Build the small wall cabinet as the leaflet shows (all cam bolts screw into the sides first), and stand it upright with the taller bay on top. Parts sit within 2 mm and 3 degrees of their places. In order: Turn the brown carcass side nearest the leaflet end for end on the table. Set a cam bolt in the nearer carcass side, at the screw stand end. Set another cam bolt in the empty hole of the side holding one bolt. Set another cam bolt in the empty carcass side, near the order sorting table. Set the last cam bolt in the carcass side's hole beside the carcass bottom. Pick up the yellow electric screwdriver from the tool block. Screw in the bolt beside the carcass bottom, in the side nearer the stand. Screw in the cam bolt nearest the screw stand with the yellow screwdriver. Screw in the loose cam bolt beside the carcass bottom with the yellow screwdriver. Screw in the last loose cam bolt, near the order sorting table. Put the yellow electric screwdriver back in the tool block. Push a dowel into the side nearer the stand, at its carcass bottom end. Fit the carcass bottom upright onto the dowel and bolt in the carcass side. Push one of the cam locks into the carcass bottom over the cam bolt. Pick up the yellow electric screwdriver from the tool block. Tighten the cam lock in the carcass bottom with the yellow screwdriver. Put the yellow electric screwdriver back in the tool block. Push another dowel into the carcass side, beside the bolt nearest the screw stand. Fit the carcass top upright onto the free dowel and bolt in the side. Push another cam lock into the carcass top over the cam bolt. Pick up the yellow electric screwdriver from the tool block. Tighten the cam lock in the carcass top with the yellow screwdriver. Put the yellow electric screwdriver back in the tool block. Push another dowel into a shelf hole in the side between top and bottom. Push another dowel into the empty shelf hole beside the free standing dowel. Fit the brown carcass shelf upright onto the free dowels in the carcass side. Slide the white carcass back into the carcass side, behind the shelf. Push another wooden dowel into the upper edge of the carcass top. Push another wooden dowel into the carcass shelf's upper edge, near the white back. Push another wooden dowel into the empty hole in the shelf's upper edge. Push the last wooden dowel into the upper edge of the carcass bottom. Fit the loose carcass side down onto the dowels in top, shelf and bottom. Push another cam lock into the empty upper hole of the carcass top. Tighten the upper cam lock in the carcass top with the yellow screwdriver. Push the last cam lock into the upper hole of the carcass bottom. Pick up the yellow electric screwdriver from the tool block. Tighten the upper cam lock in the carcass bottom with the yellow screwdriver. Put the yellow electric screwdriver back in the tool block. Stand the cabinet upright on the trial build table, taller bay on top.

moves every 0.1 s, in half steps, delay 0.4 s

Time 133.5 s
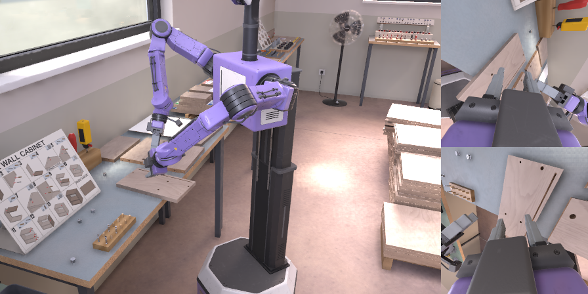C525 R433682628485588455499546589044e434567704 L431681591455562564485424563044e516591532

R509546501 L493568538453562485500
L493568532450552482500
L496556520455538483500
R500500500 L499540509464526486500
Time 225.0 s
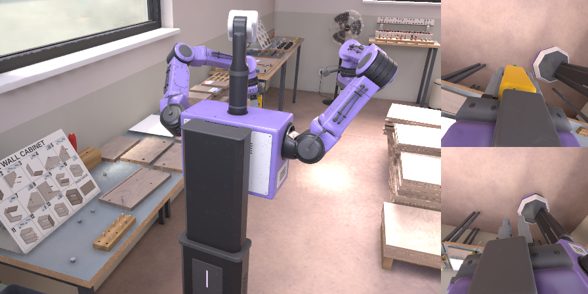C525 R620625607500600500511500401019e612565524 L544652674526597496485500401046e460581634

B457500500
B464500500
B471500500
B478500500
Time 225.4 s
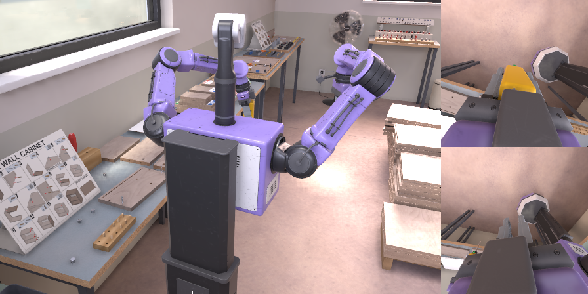C525 R611625586500600500511500401019e602565503 L534652654526597496485500401046e450581613

B486500500
B493500500
B498500505
B500500516
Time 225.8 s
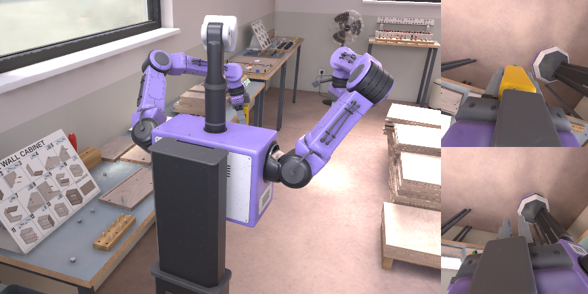C525 R605624575500600500511500401019e596565492 L528652642526597496485500401046e444581601

B501500531
R496498501 L496498501 B501500545
R494498502 B500500556
L494498500 B500500566
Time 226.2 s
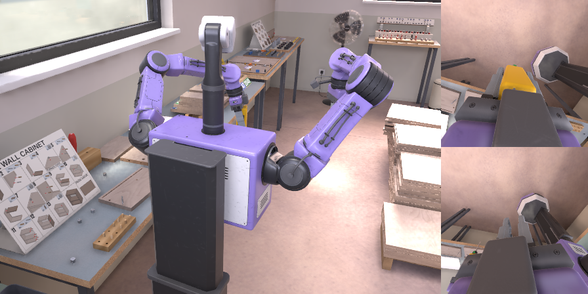C525 R604625574500600500512500401019e596565490 L527653641526597496485500401046e443581600

B500500573
L497496499 B500500577
R498500501 L497496499 B500500578
L497496499 B500500578
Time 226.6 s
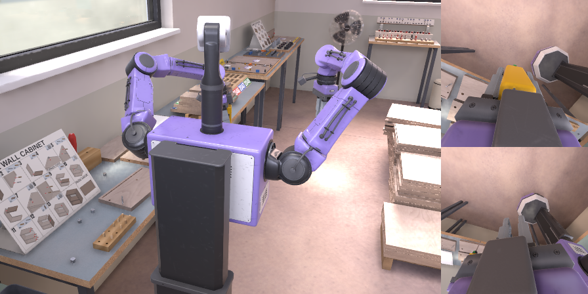C525 R593625589500600499525500403019e596565503 L507653645526597500499500400046e432582594

B500500575
R499498498 B500500569
B500500559
R503498497 B500500549
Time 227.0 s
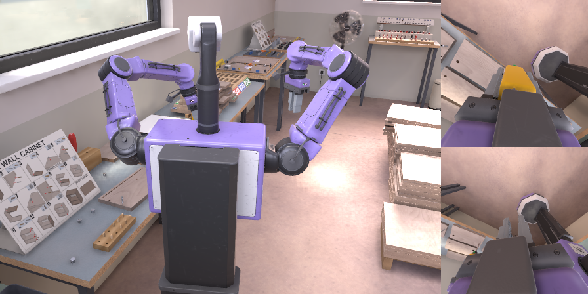C525 R567625612500600499548499412019e591565531 L471653644525597506524500403046e409581574

L504498499 B500500536
R506500498 B500500523
L504498501
R506500498 L506496500
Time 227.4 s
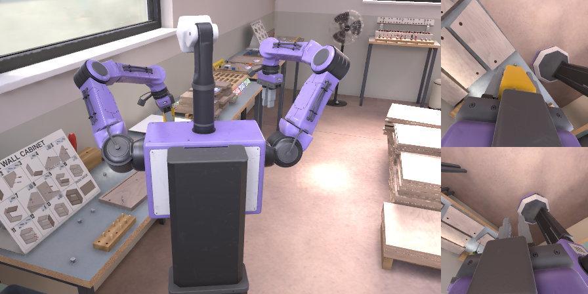C525 R548625622500600499562499421019e586565545 L447653638524596510539500408046e399581561

hold
hold
R499500498
hold
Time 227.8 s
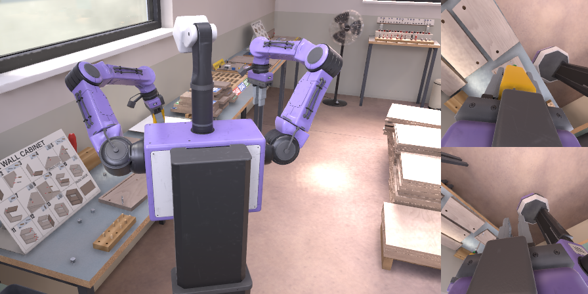C525 R541625625500600499566499425019e582565552 L440653636523597512544500410046e395582554

hold
hold
R496502499500498500481 L500500500
R470520497506486500500e512510511 L497520503
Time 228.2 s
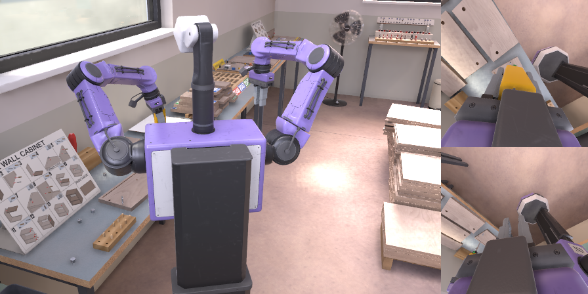C525 R542625625500600499566500425019e582565551 L441653636523597512544500410046e395581554

R436540495513472502500e528530529 L492540507
R401562491518456505500e542550552 L490552509
R377574490523446505500e526550561 L490546509
R365580490527442506500e500536561 L494528506
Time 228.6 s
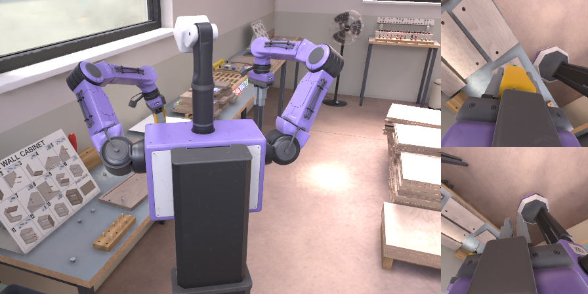C525 R542625625500600500567500425000e582565552 L441653636523597512544500410046e395581554

R360584488528438508500e474520558
R357582484528438508500e457514558
R355584485528436508500e444512562
R355586485528438508500e426508557
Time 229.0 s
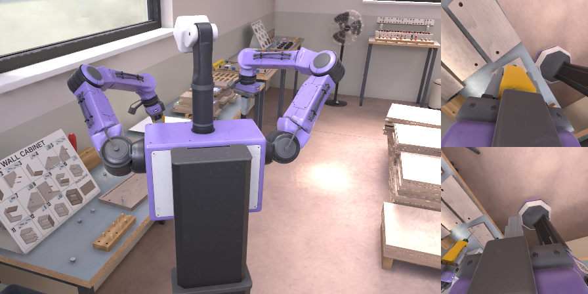C525 R525636624497599510584508446000e587572559 L439661638523597511544500410046e395584557

R355586487528436508500e415508556 L500498500
R355586485528436508500e407514557
R354584483528436508500e401526558
R354584481528438508500e396534556
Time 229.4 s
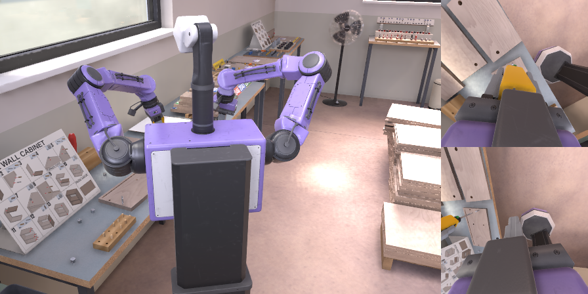C525 R500650621487596523597517482000e580575569 L439662637523597512544500410046e394585557

R354584481528438508500e390544551
R354584481528436508500e389552546
R354584481530436507500e389564541
R355584481530436507500e389576535
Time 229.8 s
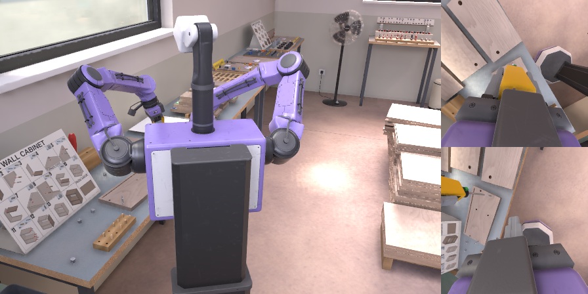C525 R472667619472591532594520526000e559578582 L439662638523597512544500410046e394585557

R355584479528438508500e394586529
R355584479527438506500e401602525
R357582480527438506500e409610516
R371574482527444506500
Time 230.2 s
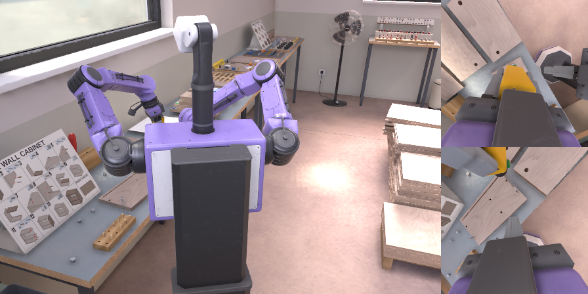C525 R450680616458585533580517558000e545585588 L439662638523597512544500410046e394585557

R390564484523452505500
R421552489516464505500e448576493
R450542493511478503500e475568500
R479538498507490502500e494560506
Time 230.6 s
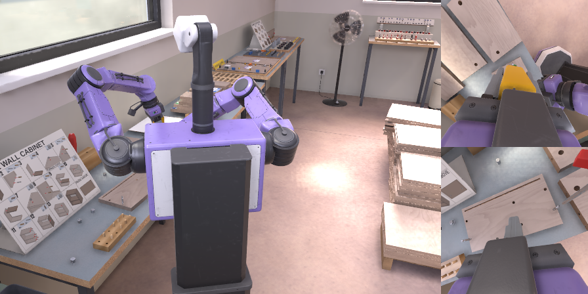C525 R422696612443578526549507587000e523606592 L439662638523597512544500410046e394585557

R492536500
R501534502
R500530500
hold
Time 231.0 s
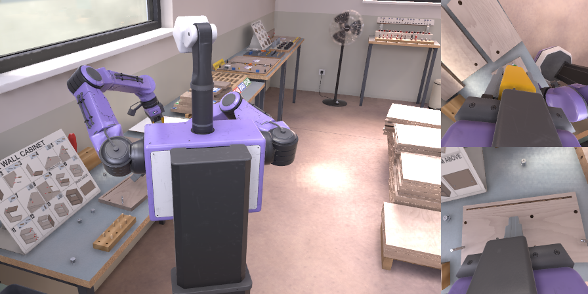C525 R411704610437575522534501594000e516616591 L439662637523597512544500410046e394585557

R502522499
hold
hold
hold
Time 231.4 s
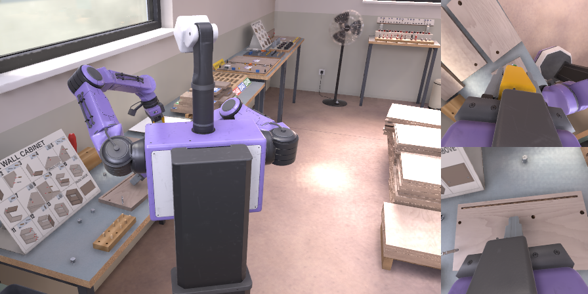C525 R411708610436574523533500594000e516622592 L439662637523597512544500410046e394585557

hold
hold
hold
L494502506
hold
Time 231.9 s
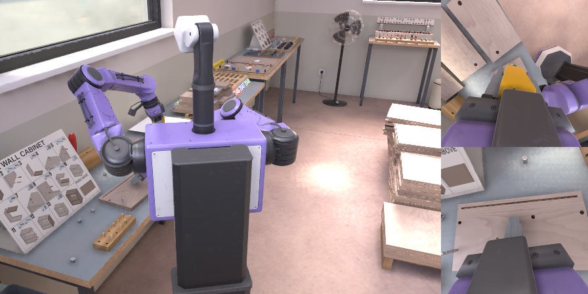C525 R411708610436573523533500594000e516622592 L439662637523597512544500410046e394585557

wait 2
L499510503
L499520503499502498500
L499524503
L497520503
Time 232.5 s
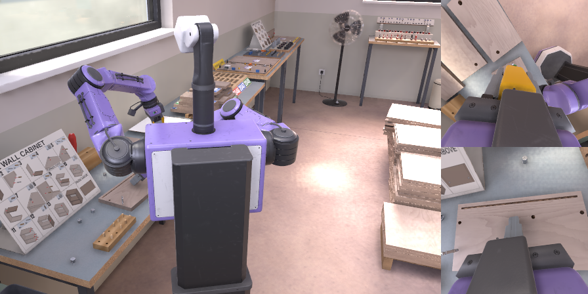C525 R411708610436573523533500594000e516622592 L439662637523597512544500410046e394586557

L496516501
L496514501
L497514503
L497514503
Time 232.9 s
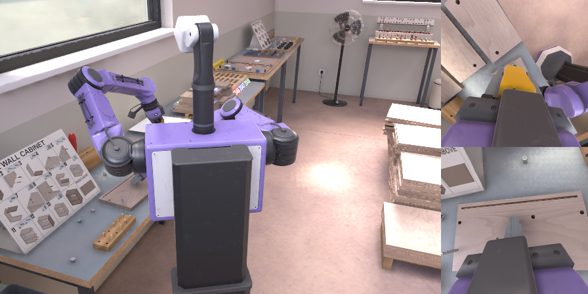C525 R411708610436573523533500594000e516622592 L439665638524596511543500410046e394587558

hold
hold
L497514503498500501500
hold
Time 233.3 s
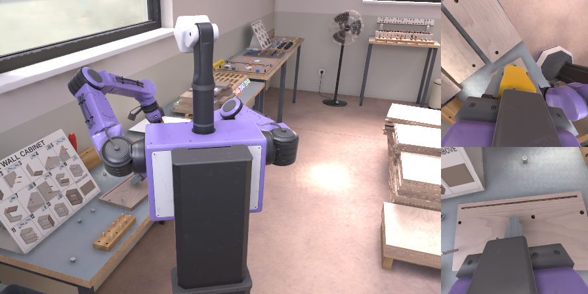C525 R411708610436573523533500594000e516623592 L439667637524596512543500410046e394587558

hold
hold
hold
hold
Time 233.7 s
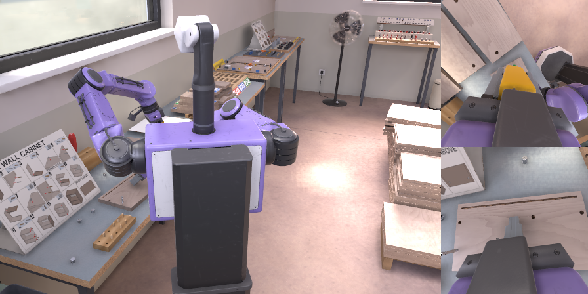C525 R411708610436573523533500594000e516623592 L439667637524596512544500410046e394587559

hold
hold
hold
L499514503
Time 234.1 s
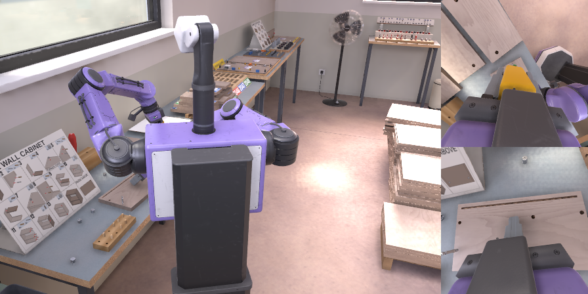C525 R411708610436573523533500594000e516623592 L439667637524596512544500410046e394587559

L499518503
L499522503
L497524503
L497526503
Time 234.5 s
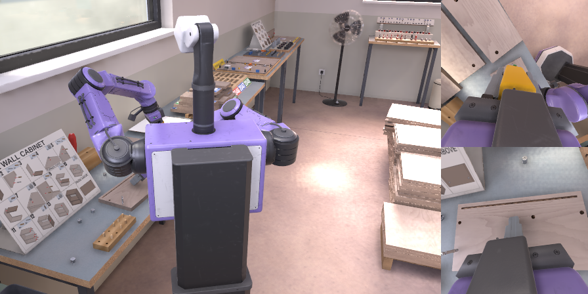C525 R411708610436573523533500594000e516623592 L439667637524596512544500410046e394587559

hold
L497528503
hold
hold
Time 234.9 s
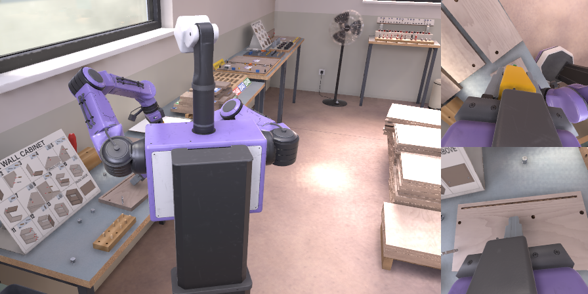C525 R411708610436573523533499594000e516623592 L439668637523596512544501410046e394587559

hold
L497526505
hold
L497526505
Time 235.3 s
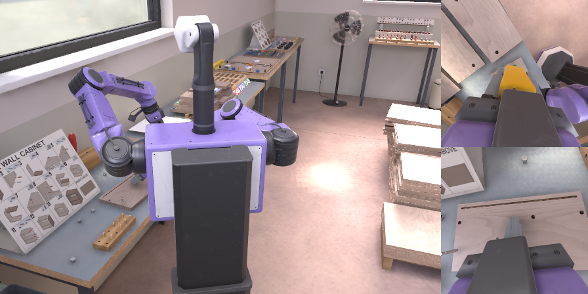C525 R411708610436573523533499594000e516623592 L439668637523596512544501410046e394587559

L499526503
L499526503
L499526503
L497526503
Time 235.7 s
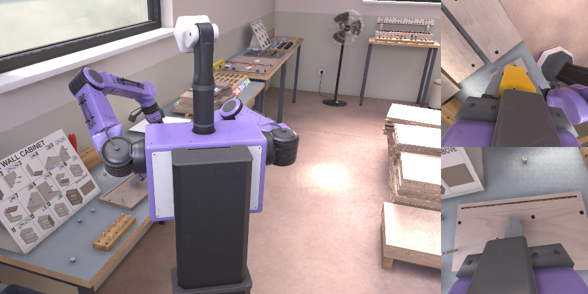C525 R411708610436573523533499594000e516623592 L439668637523596512544500410046e394588559

L497528503
hold
hold
hold
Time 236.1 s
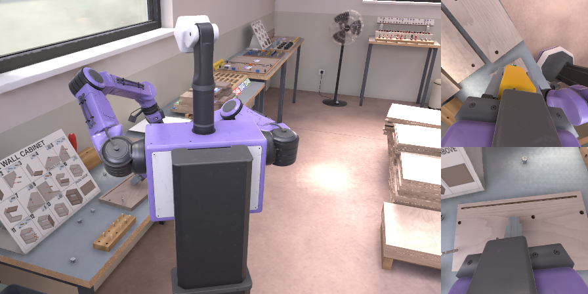C525 R411708610436573523533499594000e516623592 L439669637523596512545501410046e394588559

L497528505
hold
hold
L499528503
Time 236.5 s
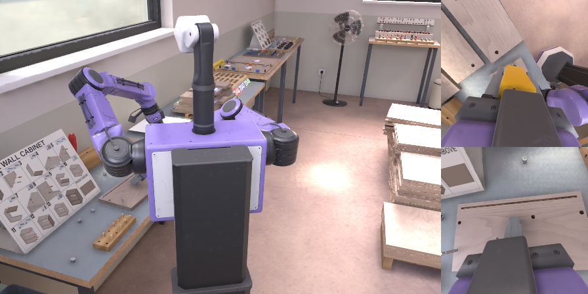C525 R411708610436573523533499594000e516623592 L439669637523596512545501411046e394588559

hold
hold
L497528503
hold
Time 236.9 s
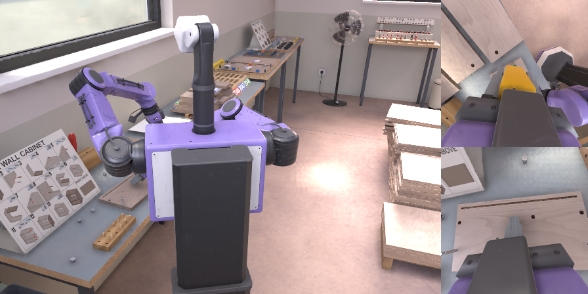C525 R411708610436573523533499594000e516623592 L439669637524596512545500411046e394588559

hold
hold
hold
hold
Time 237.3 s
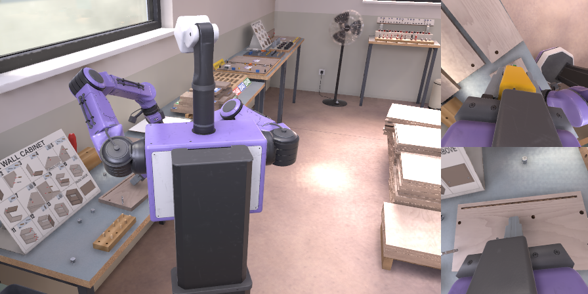C525 R411708610436573523533499594000e516623592 L439669637523596513545501411046e394588559

hold
L497530503
hold
L497528503
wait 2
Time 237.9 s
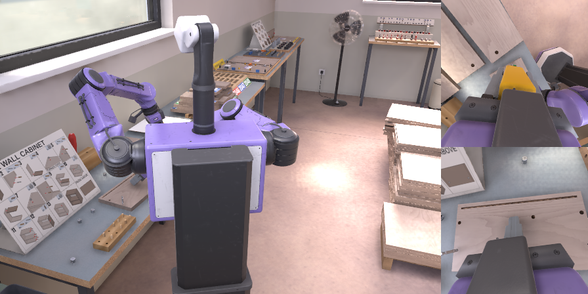C525 R411708610436573523533499594000e516623592 L439669637524596512545500411046e394588559

L497510503
L496492501
L494474502
L489458499498506501500
L474448489500514500500
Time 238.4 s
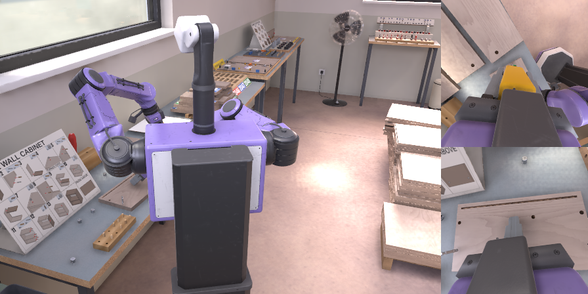C525 R411708610436573523533499594000e516623592 L439669637524596512545500411046e394588559

L455448478500526500500
L425456461500544500500
L401464445497560499500
L389474428497572499500
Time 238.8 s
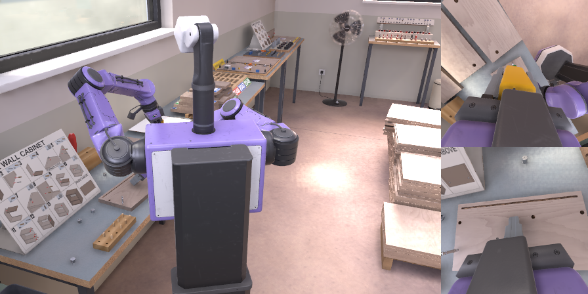C525 R411708610436573523533500594000e516622592 L438665637524597511542500409046e394587558

L392484417497578499500
L405492406500580500500e426534433
L420496399500582500500
L438498390498582501500
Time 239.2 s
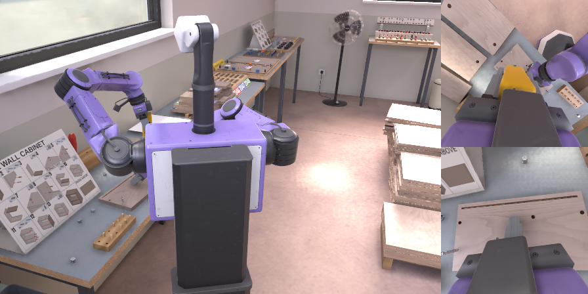C525 R411708610436573523533500594000e516622592 L425657629526596504516500401046e386586551

L453502383498582501500
L470506373498582501500
L486512368497580499500
L500518366497578499500
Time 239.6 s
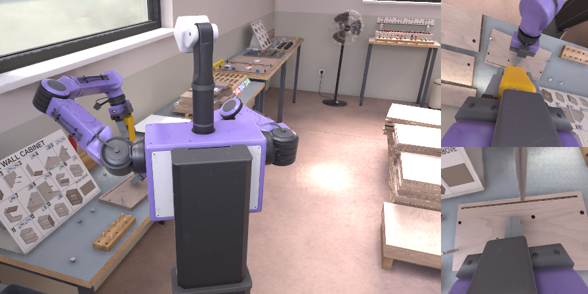C525 R411708610436573523533500594000e516622592 L408655610525596491463500407046e370593536

L508526374497572499500
L512534400498556501500
L509538430498538501500
L506528465498522501500
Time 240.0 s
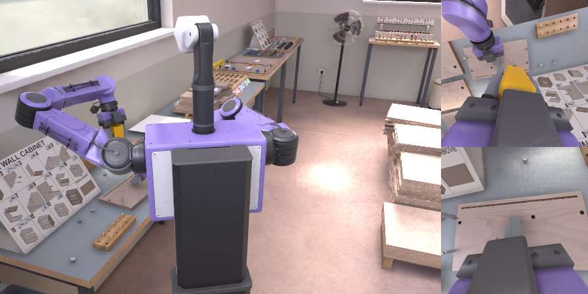C525 R411708610436573523533500594000e516622592 L405656590518597482428500430046e364598525

hold
hold
hold
L504510501497496499500e496510499
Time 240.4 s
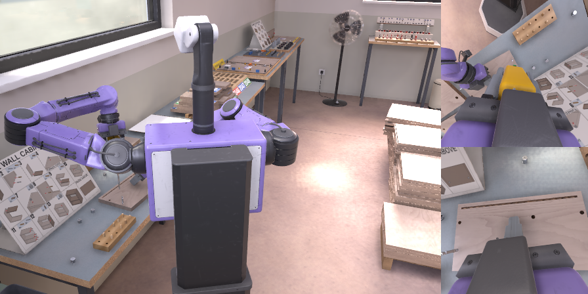C525 R411708610436573523533500594000e516622592 L407662573511597477410500456046e359606515

L508518500499494498500
L510522497
L506518500
L503516501500498500500
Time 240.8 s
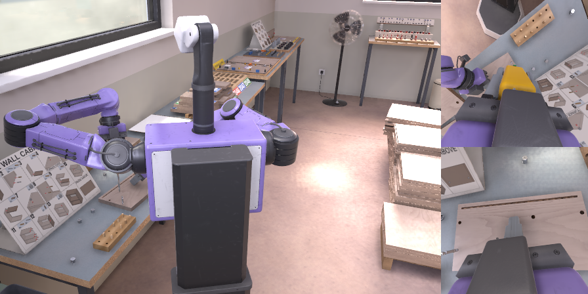C525 R411708610436573523533500594000e516622592 L407663572511596476409500459046e358607514

L499514503
L497514503
L497512503
L499512503
